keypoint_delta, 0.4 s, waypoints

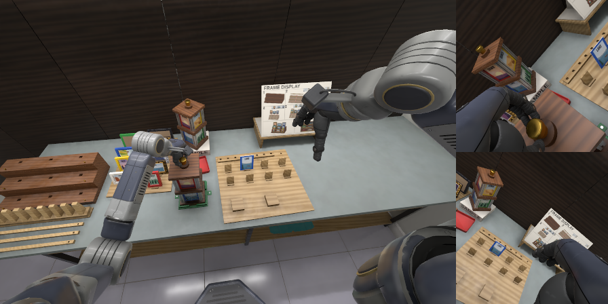R 193 303 314, 0 100 0, -12 0 99, 96, tips 15 -12 123, 21 106 124, 4 106 125, -13 107 122, -28 104 102. L -192 571 456, -1 100 -2, -17 -2 -99, 27, tips 15 -29 123, 25 -70 125, 6 -71 125, -10 -41 57, -22 -41 52. Base. Head -7 48. Camera 870, 0 75 66, 100 0 0

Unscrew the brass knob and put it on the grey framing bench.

R500500499 L501498498471501529530500477t501501500i499505499m500500500r499499500l501499499 B500500500
